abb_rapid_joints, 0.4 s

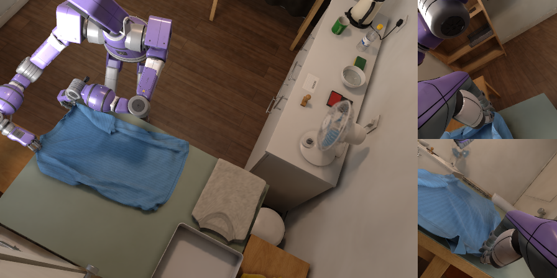R joints 62 40 -10 64 97 -85 -79, 553 -289 831, 13 35 -93, 31 87 37, 0, tips 14 39 125, 22 49 125, 6 50 127, -12 47 122. L joints 98 -2 -93 101 68 -65 3, 299 -198 831, 2 17 -99, 16 97 17, 0, tips 16 -41 124, 21 -52 126, 5 -51 126, -13 -47 122. Torso joints 392. Base. Camera 1089 324 2426, -41 11 -91, -11 98 16
T_ROB_R: MoveAbsJ [61.9,39.8,-10.0,63.9,96.7,-84.5,-79.5], vmax, fine, tool0;
T_ROB_R: g_MoveTo 0.0;
T_ROB_R: Set_thumb [14.1,39.3,125.0];
T_ROB_R: Set_index [21.7,48.7,125.2];
T_ROB_R: Set_middle [5.6,49.7,126.7];
T_ROB_R: Set_ring [-12.4,46.5,121.8];
T_ROB_L: MoveAbsJ [98.2,-1.6,-92.6,100.9,67.8,-64.9,3.3], vmax, fine, tool0;
T_ROB_L: g_MoveTo 0.0;
T_ROB_L: Set_thumb [15.7,-41.2,124.4];
T_ROB_L: Set_index [21.1,-51.5,126.0];
T_ROB_L: Set_middle [5.4,-50.9,125.6];
T_ROB_L: Set_ring [-12.9,-46.8,121.5];
Set_torso [392.0];
Set_base [0.0,0.0,0.0];

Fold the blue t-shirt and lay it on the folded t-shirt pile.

T_ROB_R: MoveAbsJ [61.7,40.6,-9.4,62.6,97.3,-85.5,-80.9], vmax, fine, tool0;
T_ROB_R: Set_thumb [19.5,77.3,105.0];
T_ROB_R: Set_index [18.7,28.8,115.5];
T_ROB_R: Set_middle [4.9,36.3,119.5];
T_ROB_R: Set_ring [-12.4,47.2,121.8];
T_ROB_L: MoveAbsJ [98.3,-4.8,-93.1,98.0,67.8,-65.9,3.9], vmax, fine, tool0;
T_ROB_L: g_MoveTo 0.3;
T_ROB_L: Set_thumb [20.2,-76.2,105.0];
T_ROB_L: Set_index [18.7,-27.8,114.1];
T_ROB_L: Set_middle [4.8,-40.0,119.1];
T_ROB_L: Set_ring [-12.8,-47.6,121.4];
Set_base [-0.1,0.0,0.0];
